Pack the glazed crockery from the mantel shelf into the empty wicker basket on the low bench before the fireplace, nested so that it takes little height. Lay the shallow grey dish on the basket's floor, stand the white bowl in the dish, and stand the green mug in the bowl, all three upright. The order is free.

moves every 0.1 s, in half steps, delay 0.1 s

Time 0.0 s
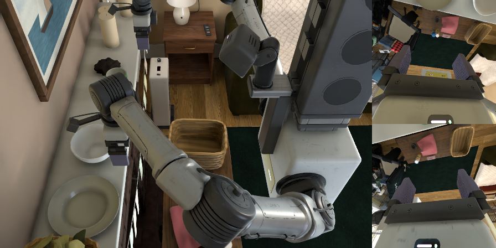C549 R466678500500600500498500600094e542642527 L464671377500600500498500600094e518639317

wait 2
R501498504
R506496510500502502500
R508492518497502503500
R513490524497502503500
R516488530497504505500e527502515
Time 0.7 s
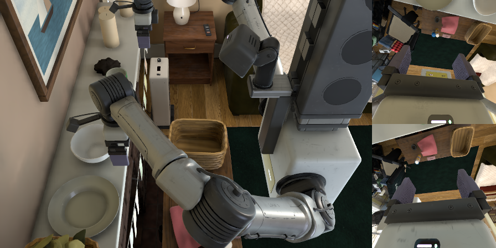C549 R467677502499600499499501600094e544642529 L464671377500600500498500600094e518639317

R520488538497504505500e535502518
R523486542494504507500e540506522
R528486548494504507500e543510526
R531488550492506508500e547516529
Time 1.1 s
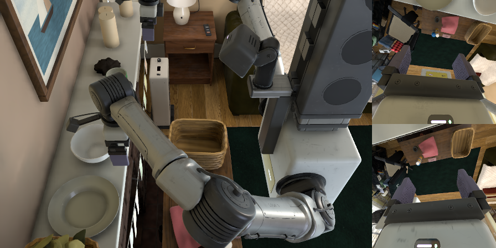C549 R471675509495600496501504600094e550643533 L464671377500600500498500600094e518640317

R535488553492506508500e550520532
R536492556489504510500e551526535
R538494556489504510500e553532535
R538500556487504511500e553538537
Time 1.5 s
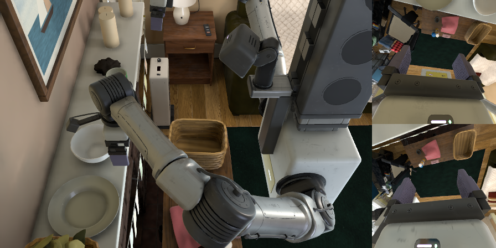C549 R477672520488599490504510599094e561647539 L464671377500600500498500600094e518640317

R539506552487502511500e551544537
R538512548485500511500e549552536
R537518544485498511500e545560535
R532522538483496512500e539564534
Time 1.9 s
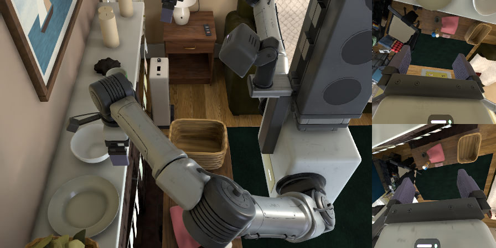C549 R485673530480596481505520598094e571657547 L464671377500600500498500600094e518639317

R526526531483494512500e532566530
R519530523483492512500e522572528
R513532515482490514500e514576526
R504534507482488514500e503576523
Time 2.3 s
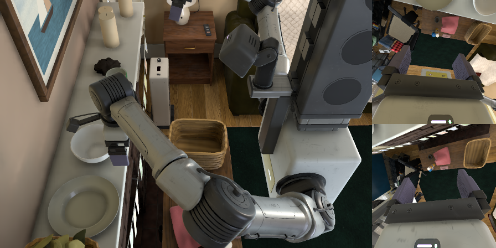C549 R491678537473591469498532595094e578671553 L464671377500600500498500600094e518640317

R495538503487488511500e498574518
R487544501489492510500e489568514
R480546499492496506500e477566511
R470544495497496505500e471560508
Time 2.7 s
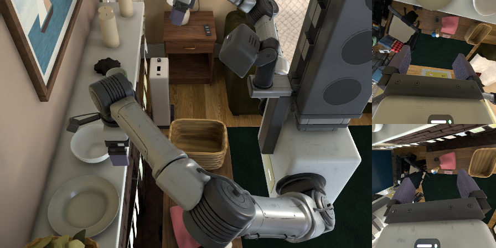C549 R490686538467584457488541590094e578686557 L464671377500600500498500600094e518640317

R463544489499496504500e464552504
R461540483501494504500e459548501
R457534474501494504500e453542497
R453526464503492505500e450532494 Le499496498
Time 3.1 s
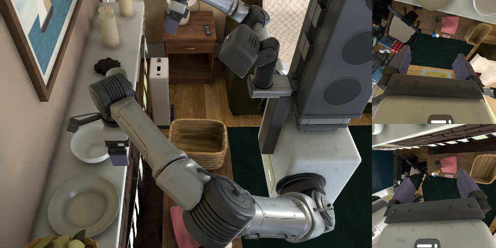C549 R484695536466582455484542589094e570697558 L464671377500600500498500600094e518640317

R450520458507490506500e447524492 Le499502498
R447512453508490508500e441518490 Le498506500
R446508448509490506500e439512488 Le500504500
R448508449511492505500e440504486
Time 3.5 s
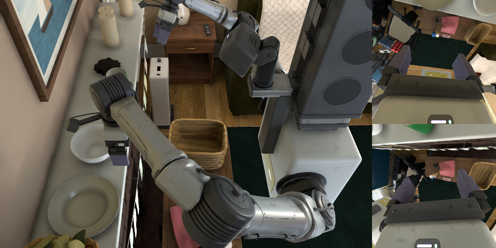C549 R474699528465583456476538589094e559703557 L464671377500600500498500600094e518639317

R444510448514496503500e440496484 Le500500500
R442516448514500501500e441492482
R442520449515504499500e443488481 Le500502500
R445520452515506499500e447484479 Le500504500
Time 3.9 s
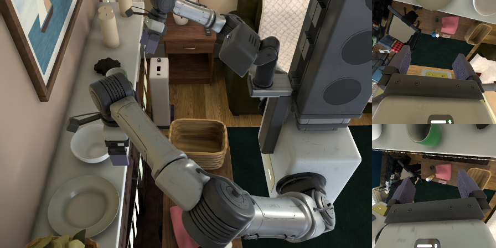C549 R462702517465586462472530591094e547703553 L464671377500600500498500600094e518639317

R450516458516506502500e454482479
R456510461516506502500e457478480 Le500500502
R461508464516504502500e463478481
R466506468516504504500e464476479
